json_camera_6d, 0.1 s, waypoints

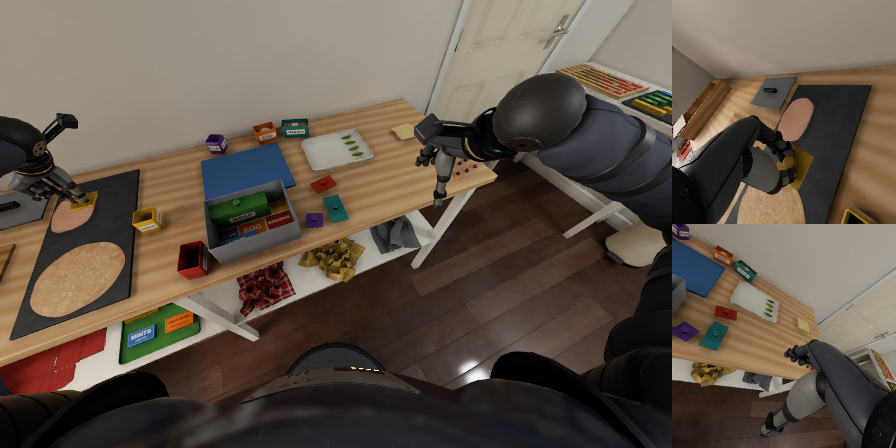R 190 -89 456, 0 57 82, -5 -82 57, 96, tips 15 -12 123, 21 106 124, 4 106 125, -13 107 122, -28 104 102. L -679 -71 584, 0 57 82, 98 16 -12, 13, tips 14 -26 125, 25 -54 126, 6 -54 125, -10 -43 56, -22 -42 51. Base. Camera 573, 0 -57 -82
{"right": {"position": [0.190, -0.089, 0.456], "rotation": [-0.999, 0.038, -0.025, -0.045, -0.819, 0.572], "gripper": 0.096, "thumb": [0.015, -0.012, 0.123], "index": [0.021, 0.106, 0.124], "middle": [0.004, 0.106, 0.125], "ring": [-0.013, 0.107, 0.122], "little": [-0.028, 0.104, 0.102]}, "left": {"position": [-0.679, -0.071, 0.584], "rotation": [0.202, -0.805, 0.557, 0.979, 0.164, -0.118], "gripper": 0.013, "thumb": [0.014, -0.026, 0.125], "index": [0.025, -0.054, 0.126], "middle": [0.006, -0.054, 0.125], "ring": [-0.010, -0.043, 0.056], "little": [-0.022, -0.042, 0.051]}, "base": [0.000, 0.000, 0.000]}

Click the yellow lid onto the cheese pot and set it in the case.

{"right": {"position": [0.193, -0.090, 0.459], "rotation": [-0.999, 0.036, -0.027, -0.045, -0.817, 0.575], "gripper": 0.096, "thumb": [0.015, -0.012, 0.123], "index": [0.021, 0.106, 0.124], "middle": [0.004, 0.106, 0.125], "ring": [-0.013, 0.107, 0.122], "little": [-0.028, 0.104, 0.102]}, "left": {"position": [-0.676, -0.075, 0.587], "rotation": [0.203, -0.801, 0.563, 0.979, 0.164, -0.119], "gripper": 0.001, "thumb": [0.017, -0.037, 0.122], "index": [0.023, -0.047, 0.124], "middle": [0.006, -0.052, 0.124], "ring": [-0.010, -0.043, 0.056], "little": [-0.021, -0.041, 0.051]}, "base": [-0.010, 0.000, 0.022]}
